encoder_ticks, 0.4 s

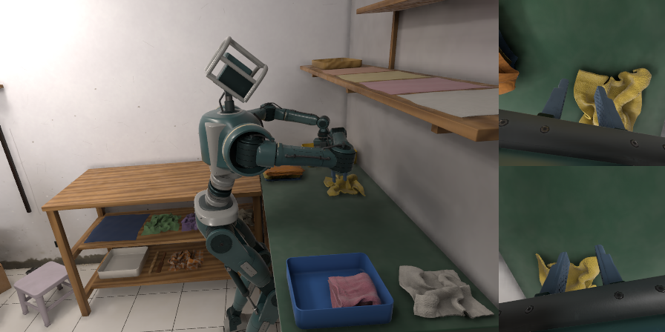R joints 81 16 -86 84 -103 90 -14, 495 -26 129, 7 -1 -100, -99 14 -7, 39. L joints 88 41 -100 74 92 -75 -92, 568 260 112, 6 -5 -100, 81 -58 8, 39. Torso joints 392. Base. Camera -158 -1207 723, 19 91 -36, 97 -23 -7
2965,2227,1068,3004,877,3067,1892,39,3051,2510,915,2892,3093,1197,1000,39,392,0,0,2048

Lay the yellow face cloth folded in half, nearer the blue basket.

2944,2087,1046,2862,851,3037,1899,36,3009,2474,915,2876,3071,1235,985,39,392,0,0,2048
